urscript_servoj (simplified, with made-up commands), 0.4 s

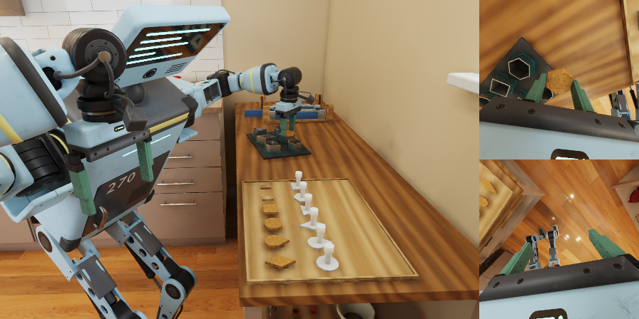R joints 159 57 -87 118 124 -109 67, 378 -261 296, 0 0 -100, 0 -100 0, 110. L joints 112 105 -69 108 -84 99 -6, 329 587 128, -1 0 -100, -19 -98 0, 47. Torso joints 312. Base. Camera 784 -570 549, -46 79 -40, 87 50 -2
right: servoj([2.7795, 0.9944, -1.5137, 2.0566, 2.1720, -1.9019, 1.1778])
right: rq_move(0)
left: servoj([1.9611, 1.8271, -1.2095, 1.8923, -1.4713, 1.7292, -0.1074])
left: rq_move(145)
set_torso([0.312])
set_base([0.000, 0.000, 0.0000])

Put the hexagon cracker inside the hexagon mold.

left: servoj([1.9464, 1.8484, -1.2504, 1.6095, -1.5238, 1.6964, -0.3729])
left: rq_move(147)
set_base([0.000, 0.000, 0.0001])
